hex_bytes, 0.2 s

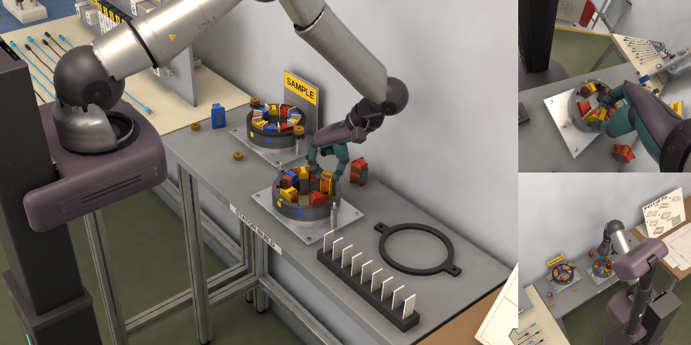R 128 844 1166, 0 100 0, -91 0 41, 20, tips 15 28 124, 23 63 126, 6 63 125, -10 43 56, -22 42 51. Base. Camera 1806, -1 58 81, 100 2 0

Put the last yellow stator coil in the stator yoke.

8017FF849800800800F13800800800800800800800800800800800800800800800800800800
